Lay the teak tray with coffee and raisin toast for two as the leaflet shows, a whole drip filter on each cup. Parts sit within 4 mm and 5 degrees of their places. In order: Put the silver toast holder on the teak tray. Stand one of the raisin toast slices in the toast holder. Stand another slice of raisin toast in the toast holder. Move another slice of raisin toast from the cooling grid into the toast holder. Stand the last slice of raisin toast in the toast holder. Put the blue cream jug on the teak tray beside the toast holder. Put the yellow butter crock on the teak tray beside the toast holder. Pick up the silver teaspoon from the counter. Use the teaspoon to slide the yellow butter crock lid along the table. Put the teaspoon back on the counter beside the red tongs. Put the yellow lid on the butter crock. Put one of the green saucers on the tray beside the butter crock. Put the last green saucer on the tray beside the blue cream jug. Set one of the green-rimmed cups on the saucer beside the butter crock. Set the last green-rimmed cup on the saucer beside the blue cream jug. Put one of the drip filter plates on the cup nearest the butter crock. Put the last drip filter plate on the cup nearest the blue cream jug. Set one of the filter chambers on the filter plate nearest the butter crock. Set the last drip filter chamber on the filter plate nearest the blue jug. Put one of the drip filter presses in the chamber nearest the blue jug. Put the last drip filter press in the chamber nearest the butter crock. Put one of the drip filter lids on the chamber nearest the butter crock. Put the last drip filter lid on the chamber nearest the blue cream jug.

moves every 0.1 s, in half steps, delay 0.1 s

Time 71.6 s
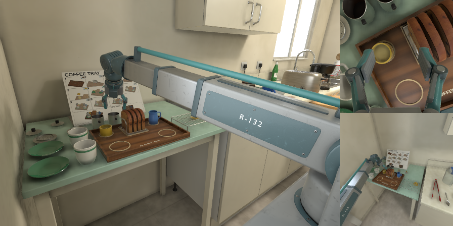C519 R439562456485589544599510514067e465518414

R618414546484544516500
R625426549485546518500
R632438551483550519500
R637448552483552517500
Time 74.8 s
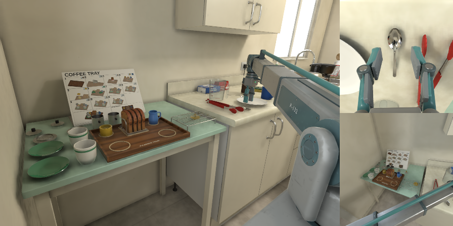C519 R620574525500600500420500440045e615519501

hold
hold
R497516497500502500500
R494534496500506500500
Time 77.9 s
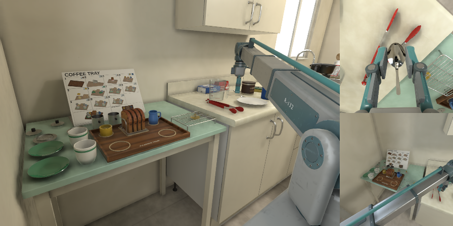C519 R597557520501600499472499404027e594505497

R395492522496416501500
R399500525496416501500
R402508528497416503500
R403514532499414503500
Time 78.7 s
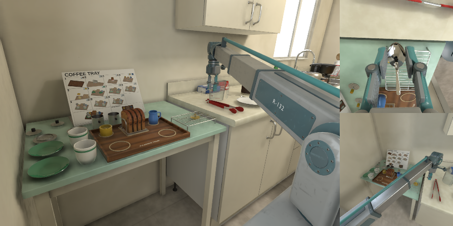C519 R561558530502600497568497427027e563506507

R411550542497416503500
R414556545497414503500
R415570549497414503500
R417582554497416503500
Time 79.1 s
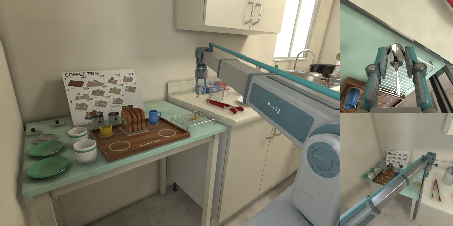C519 R546566537502600496595497470027e549513515

R423596559497418503500
R432604560497424503500
R449592549499440503500
R466568535499458503500
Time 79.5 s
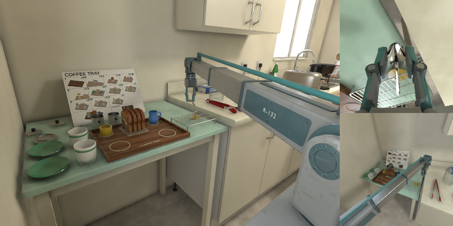C519 R534580546502600495599498513027e536527526

R481538519501478502500
R490516508501490502500
hold
R500500500
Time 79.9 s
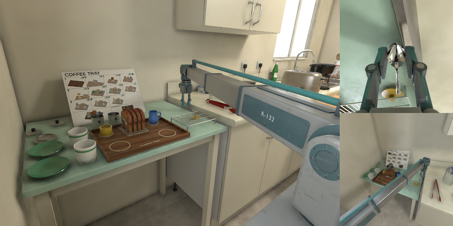C519 R528591552502600495593500537027e532535530

hold
hold
R504510494
R507520485
R514520468
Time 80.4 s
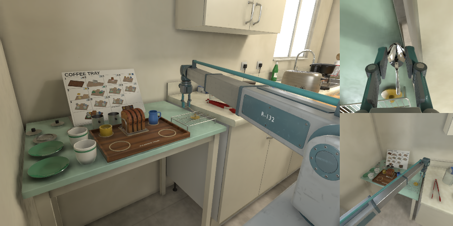C519 R528592551502600495593500537027e532535530

R520510453
R524502443
R525500438
R527500438
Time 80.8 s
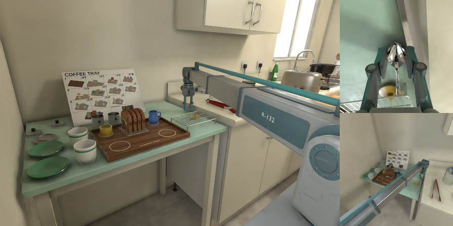C519 R531594543502600495593500537027e535538523

R525500438
R525498438
R524500443500502500500
R519500457500514500500
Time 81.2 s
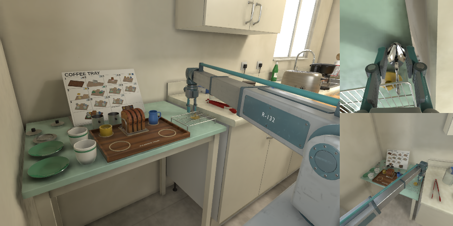C519 R536594532502600495593500537027e539538512

R510500475500526500500
R502500493499538498500
R496500501497546499500
R496500506500548500500
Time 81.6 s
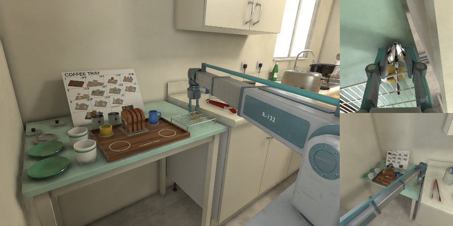C519 R537594528502600495598500522027e542538506

R496500506500550500500
R496500506500550500500
R496500506500550500500
R497500503500550500500
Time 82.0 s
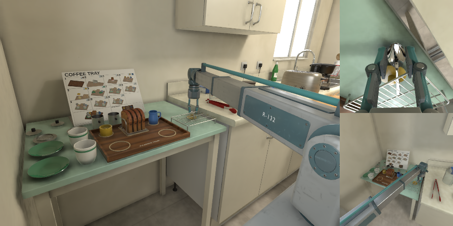C519 R537594529500600494600500492027e542538508

R499500503500550500500
R499500503500550500500
R499500503500550500500
R498500501501550502500
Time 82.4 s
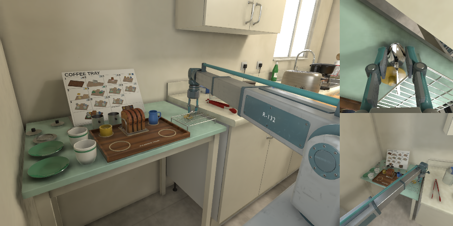C519 R536594530498600494592499462027e542538508

R500500500501550502500
R502500499500548500500
R502496499500544500500
R502480499500532500500
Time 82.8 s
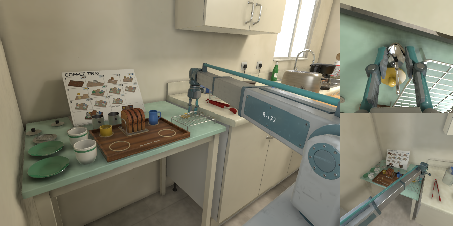C519 R536594530496600495579500439027e543538508

R500462500500518500500
R499448498
R500448500
R500462500
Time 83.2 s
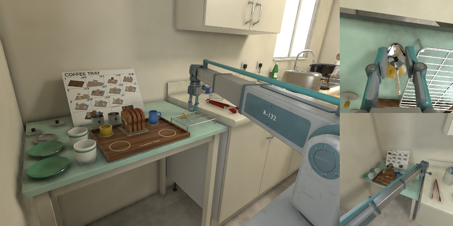C519 R536588530496600496570500428027e543533507

R500480500
hold
hold
hold
R515480499500510500500
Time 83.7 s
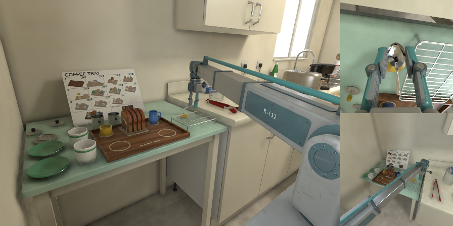C519 R536584530496600496570500428027e543529507

R535462498500520500500
R571440496499540498500
R600432495499556498500
R621440494499568498500
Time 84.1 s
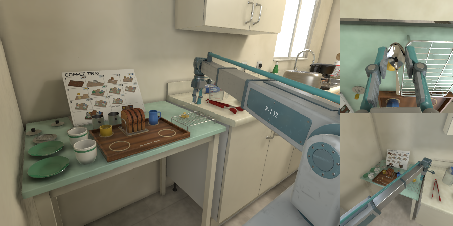C519 R544577529496600496558499418027e548524507

R626452492499576498500
R626466492499580496500
R624478492499580496500
R623486495499580496500
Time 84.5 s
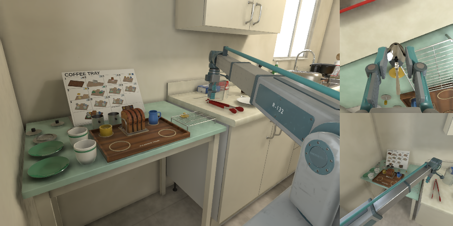C519 R563569528495600498522499402027e567516505

R623492493499582496500
R623498493499582496500
R624506492499580496500
R629514493501580496500
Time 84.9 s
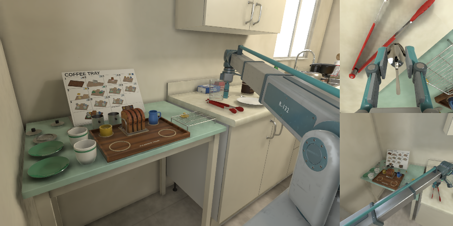C519 R587568527497600499467498406027e586514503

R633524494501580496500
R629538493501574496500
R619550494501562496500
R592554495499546496500
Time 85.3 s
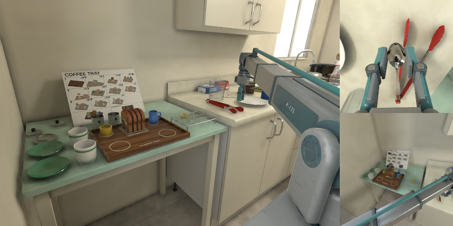C519 R610572525498600500428499430027e605518501

R560550496499530498500
R531546498
R512546498
R502540499
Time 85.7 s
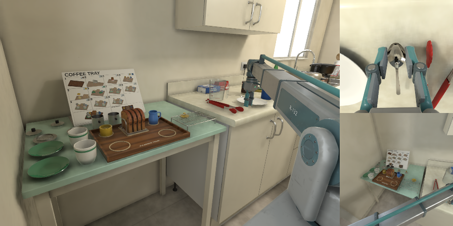C519 R620580525499600500417499444027e615525500

R500530500
R500518500
R500508500
hold
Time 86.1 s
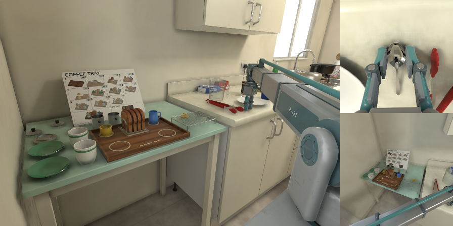C519 R620586525500600500417500444027e616531500

hold
R500500500500500500514
hold
hold
hold
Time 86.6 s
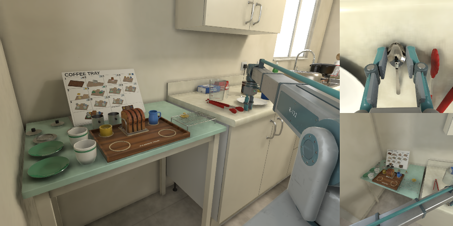C519 R620586525500600500417500444034e616531500

R500496500
R500476500
R498456501
R492446501
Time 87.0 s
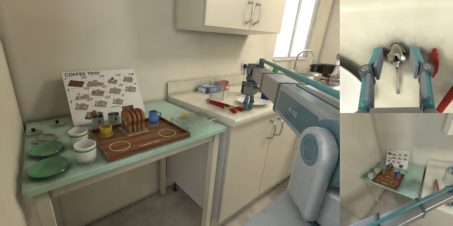C519 R620585525500600500417500444041e616530500

R478446499
R446446498
R409448494
R375454493
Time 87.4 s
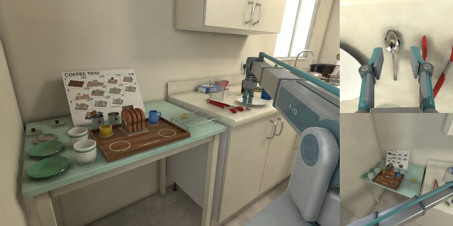C519 R617576525500600500417500444041e612522500

R355466491499498498500
R345478493500494500500
R342488492500490500492
R342494492500488500500
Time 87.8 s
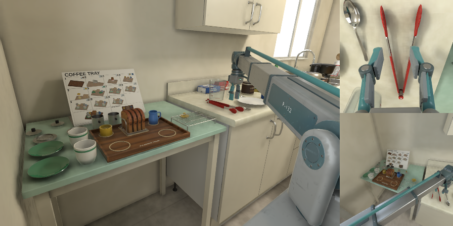C519 R593569524500600500418500443041e591516499

R340502490500484500500
R340508492500482500500
R340514492501482502500
R342522492501482502500
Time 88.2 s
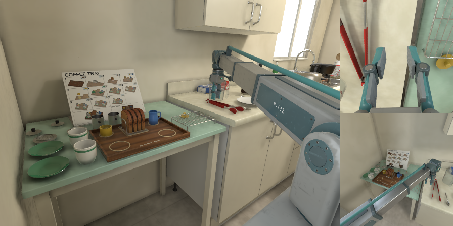C519 R569569522501600500422501437033e567516497

R344532491501482502500
R351544493500484500500
R364554493500486500500
R394552495498490501500
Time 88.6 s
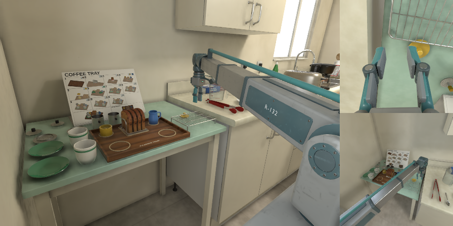C519 R538574521501600500431501428033e543520496

R427544496501492502500
R461528497
hold
R496502499
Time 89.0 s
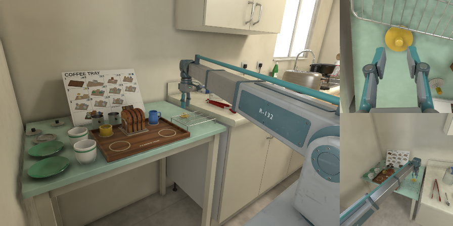C519 R523582520501600500435501424033e529527496

hold
hold
R500516500
R501534497
R501548497
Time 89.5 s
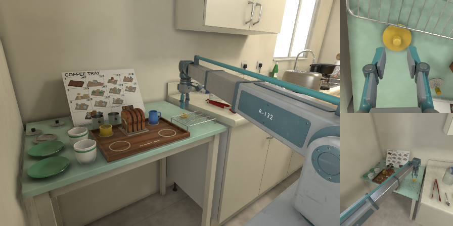C519 R523583520500600501435501424033e529528496

R499552498
R500544500
R500532500
R500518500
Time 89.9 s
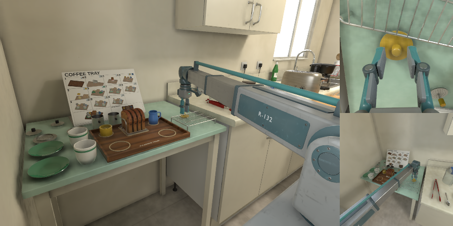C519 R523590520500600500435500424033e529535495

hold
hold
R500500500498500501474
hold
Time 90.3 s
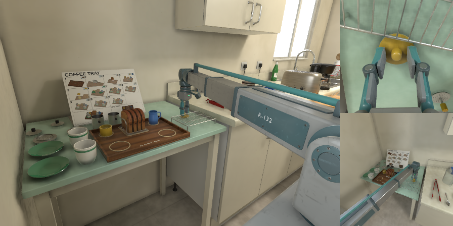C519 R523594520500600501435501424034e529537495

hold
hold
hold
hold
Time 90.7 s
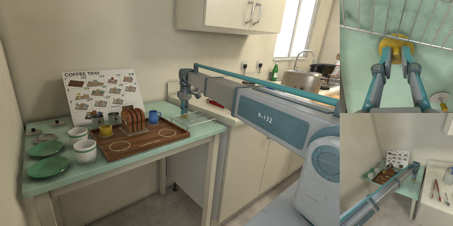C519 R523594520500600500435500424015e529537496

hold
hold
R484486503502494499500
R465468508502486499500
R432442507500472500500
